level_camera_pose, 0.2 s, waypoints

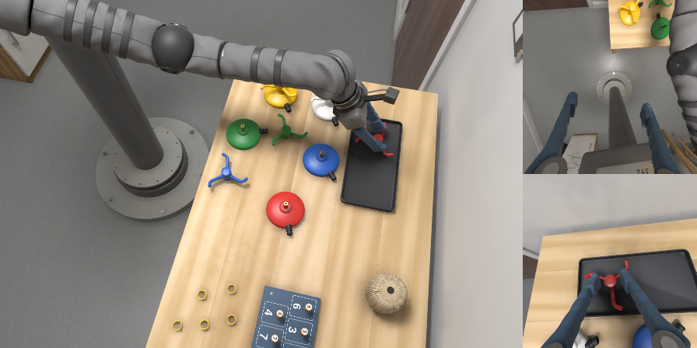R 261 834 502, 56 82 -9, -16 0 -99, 38. L -217 547 826, 0 100 0, -44 0 -90, 124. Camera 874, -2 90 44, 100 3 0
R565708376556582491484500401038 L446637457500600500456500410124

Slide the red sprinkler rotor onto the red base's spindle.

R565709376556582491484500401038
